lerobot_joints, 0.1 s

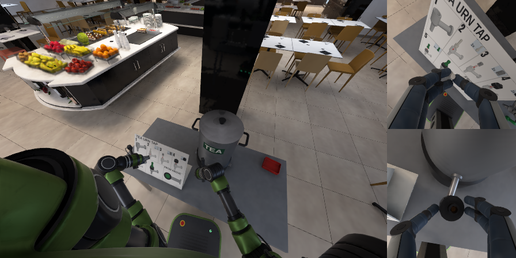R joints -36 -8 111 18 -77 105, 413 3 172, 38 -16 -91, 21 -95 25, 47, tips 0 -33 145, 12 32 147, -12 32 147. L joints 52 -17 131 57 -103 80, 368 380 279, 43 8 -90, 49 -85 16, 0, tips 0 10 145, 12 -9 147, -12 -4 145. Torso joints 771. Base. Camera 105 17 991, 61 14 -78, 22 -98 0
{"right_j1.pos": -36.2, "right_j2.pos": -8.4, "right_j3.pos": 110.8, "right_j4.pos": 18.0, "right_j5.pos": -77.4, "right_j6.pos": 104.5, "right_grip.pos": 38, "right_thumb_x.pos": 0.0, "right_thumb_y.pos": -32.7, "right_thumb_z.pos": 145.3, "right_index_x.pos": 11.5, "right_index_y.pos": 31.9, "right_index_z.pos": 147.1, "right_middle_x.pos": -11.5, "right_middle_y.pos": 31.7, "right_middle_z.pos": 146.6, "left_j1.pos": 52.3, "left_j2.pos": -16.7, "left_j3.pos": 130.9, "left_j4.pos": 56.5, "left_j5.pos": -103.4, "left_j6.pos": 80.5, "left_grip.pos": 0, "left_thumb_x.pos": 0.0, "left_thumb_y.pos": 10.2, "left_thumb_z.pos": 144.8, "left_index_x.pos": 11.5, "left_index_y.pos": -9.0, "left_index_z.pos": 146.7, "left_middle_x.pos": -11.5, "left_middle_y.pos": -3.5, "left_middle_z.pos": 144.8, "t1.pos": 771.0, "forward.pos": 0.0, "left.pos": 0.0, "turn_left.pos": 0.0}

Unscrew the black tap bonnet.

{"right_j1.pos": -42.0, "right_j2.pos": -6.0, "right_j3.pos": 108.5, "right_j4.pos": -0.5, "right_j5.pos": -69.5, "right_j6.pos": 143.3, "right_grip.pos": 38, "right_thumb_x.pos": 0.0, "right_thumb_y.pos": -33.4, "right_thumb_z.pos": 145.1, "right_index_x.pos": 11.5, "right_index_y.pos": 31.6, "right_index_z.pos": 147.0, "right_middle_x.pos": -11.5, "right_middle_y.pos": 32.2, "right_middle_z.pos": 146.8, "left_j1.pos": 52.3, "left_j2.pos": -16.7, "left_j3.pos": 130.9, "left_j4.pos": 56.5, "left_j5.pos": -103.5, "left_j6.pos": 80.4, "left_grip.pos": 0, "left_thumb_x.pos": 0.0, "left_thumb_y.pos": 6.4, "left_thumb_z.pos": 143.4, "left_index_x.pos": 11.5, "left_index_y.pos": -1.2, "left_index_z.pos": 143.5, "left_middle_x.pos": -11.5, "left_middle_y.pos": -3.4, "left_middle_z.pos": 144.8, "t1.pos": 771.0, "forward.pos": 0.1, "left.pos": 0.0, "turn_left.pos": 0.0}
